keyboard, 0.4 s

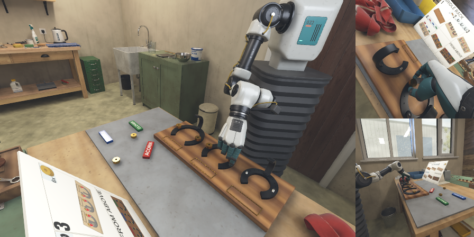R 204 392 427, 1 100 0, -41 0 -91, 14, tips 15 28 124, 15 68 126, 6 45 70, -10 41 63, -22 41 56. Base. Camera 447, 2 50 87, 100 -5 0

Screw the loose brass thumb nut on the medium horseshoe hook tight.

> x12 thumb -15 9 0 index 14 -10 0
